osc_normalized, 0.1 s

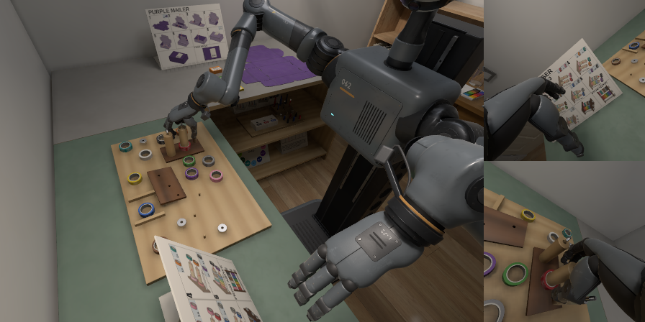R 563 -315 82, -4 -7 -100, 88 -48 0, 55, tips 17 10 124, 27 82 125, 6 82 125, -13 41 60. L 499 322 269, 0 0 -100, -100 0 0, 96, tips 17 13 122, 29 -106 123, 6 -107 125, -18 -107 121. Base. Camera 707 388 660, -34 -62 -71, -90 44 5

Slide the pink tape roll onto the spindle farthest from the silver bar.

[-0.009, 0.028, 0.152, 0.012, -0.010, 0.095, -0.30, 0.000, 0.000, 0.000, 0.000, 0.000, 0.000, 0.000, 0.000, 0.000, 0.001, -0.006, 0.026, 0.000, 0.000, 0.000, 0.000, 0.000, 0.000, -1.00, 0.000, 0.000, 0.000, 0.000, 0.000, 0.000, 0.000, 0.000, 0.000, 0.000, 0.000, 0.000, 0.000, 0.000, 0.000]
